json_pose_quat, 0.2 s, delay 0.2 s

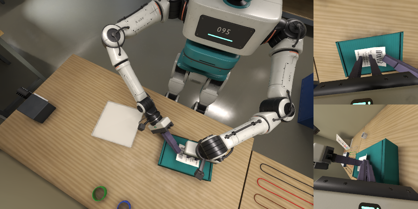R 573 7 99, 43 80 -41, 4 -48 -88, 0. L 573 83 91, 1 0 -100, 9 -100 0, 27. Base. Camera 708 -65 809, -40 -13 -91, -37 93 3
{"right": {"position": [0.573, 0.007, 0.099], "rotation": [0.503, -0.835, 0.095, -0.201], "gripper": 0.000}, "left": {"position": [0.573, 0.083, 0.091], "rotation": [0.001, -0.999, -0.045, -0.003], "gripper": 0.027}, "base": [0.000, 0.000, 0.000]}

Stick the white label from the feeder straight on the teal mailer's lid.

{"right": {"position": [0.573, 0.007, 0.101], "rotation": [0.507, -0.833, 0.097, -0.199], "gripper": 0.013}, "left": {"position": [0.572, 0.084, 0.077], "rotation": [0.003, -0.999, -0.044, 0.000]}}
